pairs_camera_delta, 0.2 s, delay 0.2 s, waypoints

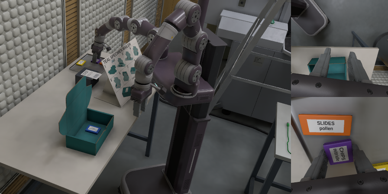R -359 -271 2325, -22 78 58, -30 51 -80, 55. L -25 60 1373, -10 82 56, -50 44 -74, 40. Base. Camera 1125, 11 -83 -55

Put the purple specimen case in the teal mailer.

R: position x=+10 y=-27 z=-29 rotation rx=+0.0 ry=-0.4 rz=+0.7 grip=-1 | L: position x=+0 y=+0 z=+0 rotation rx=+0.1 ry=+0.0 rz=+0.0 | base forward=+0 left=-1 turn_left=+0.1
